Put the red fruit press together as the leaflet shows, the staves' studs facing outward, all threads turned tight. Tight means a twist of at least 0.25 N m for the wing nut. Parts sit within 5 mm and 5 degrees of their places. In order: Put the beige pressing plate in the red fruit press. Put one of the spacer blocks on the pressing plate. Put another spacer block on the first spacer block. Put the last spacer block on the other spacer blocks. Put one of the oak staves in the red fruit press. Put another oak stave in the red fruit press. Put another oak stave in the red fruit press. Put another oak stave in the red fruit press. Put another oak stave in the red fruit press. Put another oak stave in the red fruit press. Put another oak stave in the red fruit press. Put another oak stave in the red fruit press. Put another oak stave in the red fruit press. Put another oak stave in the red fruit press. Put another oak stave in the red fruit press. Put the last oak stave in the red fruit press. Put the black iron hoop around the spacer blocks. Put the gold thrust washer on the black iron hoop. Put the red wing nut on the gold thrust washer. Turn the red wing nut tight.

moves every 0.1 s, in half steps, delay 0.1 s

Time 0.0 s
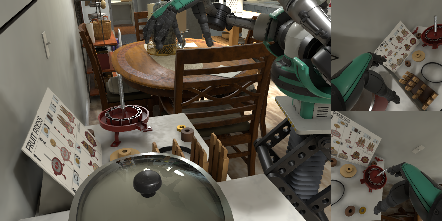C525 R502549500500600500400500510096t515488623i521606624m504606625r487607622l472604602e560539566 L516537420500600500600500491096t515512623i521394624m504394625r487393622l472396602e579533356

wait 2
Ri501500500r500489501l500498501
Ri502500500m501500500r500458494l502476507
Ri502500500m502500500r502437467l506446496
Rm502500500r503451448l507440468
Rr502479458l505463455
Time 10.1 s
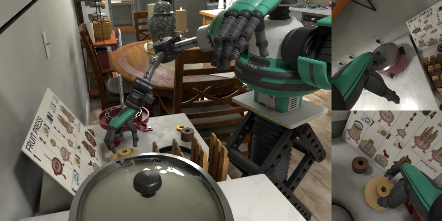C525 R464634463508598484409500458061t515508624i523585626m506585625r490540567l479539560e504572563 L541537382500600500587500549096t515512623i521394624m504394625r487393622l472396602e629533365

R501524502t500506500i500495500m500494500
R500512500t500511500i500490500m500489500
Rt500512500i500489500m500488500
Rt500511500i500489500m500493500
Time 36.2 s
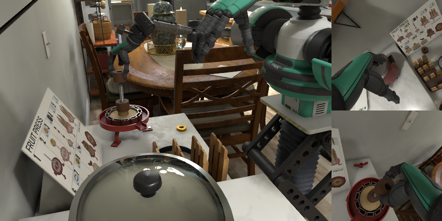C525 R457584515487598484419499558044t514516624i524574625m506576625r489543556l478542551e540556571 L534537390500600500597500524096t515512623i521394624m504394625r487393622l472396602e615532351

R503576505472500519500
R503568505482500513500
R501554502492500507500
R500538500e506504506
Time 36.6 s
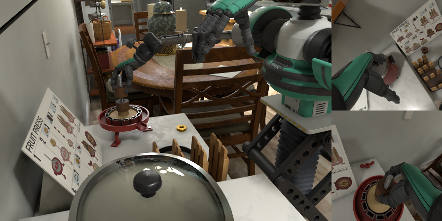C525 R457600516476591467419499558044t515516624i524574625m507576625r489543556l478542551e548562579 L535536391499600500597501524096t515512623i521394624m504394625r487393622l472396602e615532351

R500522500
hold
hold
R501506502499500498500
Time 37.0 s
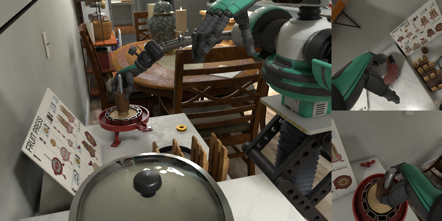C525 R457604515474591467419498558044t515516624i524574625m507576625r489543556l478542551e548563580 L535537390499600500597501524096t515512623i521394624m504394625r487393622l472396602e614533351

hold
hold
Rt500514498i499494499m500493499
Rt500501500i500499500m500499500
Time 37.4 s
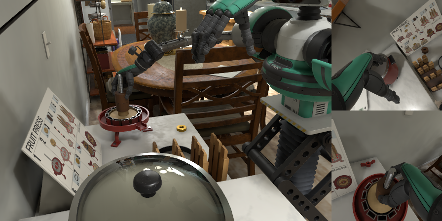C525 R457604516474591466419499558044t515516624i524574625m507576625r489543556l478542551e549563580 L535537391499600500597501524096t515512623i521394624m504394625r487393622l472396602e614533351

R500504500t500499500i500501500m500501500
R501502502t500499500i500502500m500501500
R501498502t500499500i500502500m500502500
R501494502t500498500i500503500m500502500
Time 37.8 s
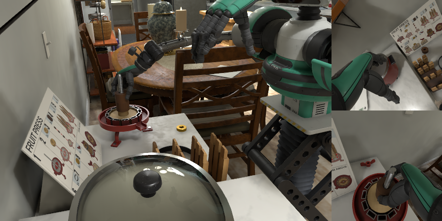C525 R457605516475591466419499558049t516513625i524576625m507578625r489543556l478542551e549563580 L534537391500600500597500524096t515512623i521394624m504394625r487393622l472396602e614533351

R506480506t499493500i500509500m500508500r500499504l501498502
R510460513t499498500i500504500m500503500l501498503
R518428527t500495500i500507500m499507500r501497504l501497503
R527402535t500494500i500508500m499507500r501498504l501499505
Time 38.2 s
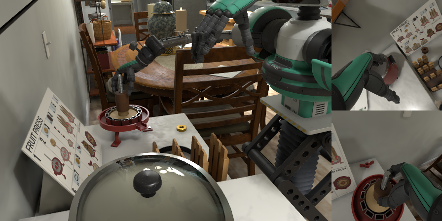C525 R459599518475591466419499558059t515509625i524583625m507583625r490542559l478540553e550561581 L534537391500600500597500524096t515512623i521394624m504394625r487393622l472396602e614533351

R532390535i500507500
R532392523502498499500t500497500r500500502
R527414495503494498500r500500502l500500502
R523444464504492495500e479482484
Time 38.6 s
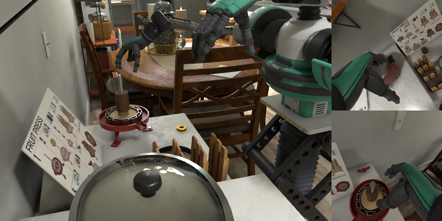C525 R465576524475591467418499558072t515503625i524590626m506590625r491540563l479539558e554555586 L535536391499600500597501524096t515512623i521394624m504394625r487393622l472396602e614533351

R514480425506490494500r500500502e459492466
R509508397507490496500l500500501
R506532383507488496500
R503548382509488495500r499500501
